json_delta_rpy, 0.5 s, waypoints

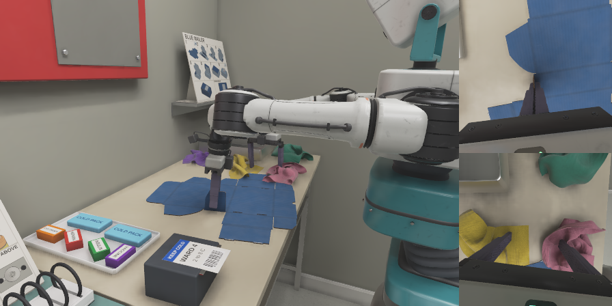R 591 -390 16, -2 -13 -99, -100 2 2, 127. L 555 70 28, 7 1 -100, 37 -93 2, 2. Base. Camera 74 784 429, 50 -83 -27, -85 -52 3

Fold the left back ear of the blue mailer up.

{"right": {"position": {"x": 0.3, "y": -4.9, "z": -13.0}, "rotation": {"roll": -0.3, "pitch": 0.4, "yaw": 0.5}}, "left": {"position": {"x": 3.3, "y": 11.4, "z": -3.0}, "rotation": {"roll": 0.9, "pitch": 0.4, "yaw": -0.6}, "grip": 0.00}, "base": {"forward": -0.6, "left": -0.1, "turn_left": 0.0}}
